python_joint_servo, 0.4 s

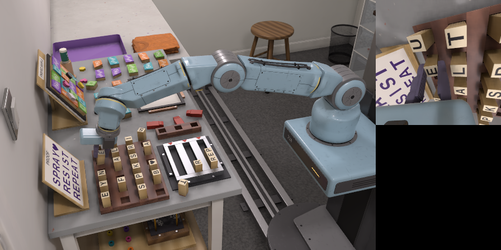R joints 0 68 -2 38 -26 71 -109, 817 -31 31, 23 -13 -96, -97 -3 -23, 20. Torso joints 504. Base. Camera 779 939 794, -18 -79 -58, -97 25 -3
arm.servo_j([-0.002, 1.182, -0.035, 0.668, -0.455, 1.241, -1.894])
arm.gripper.move(0.020)
torso.move(0.504)
base.move(0.000, 0.000, 0.000)

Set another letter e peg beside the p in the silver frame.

arm.servo_j([-0.006, 1.098, -0.041, 0.691, -0.476, 1.326, -1.934])
arm.gripper.move(0.000)
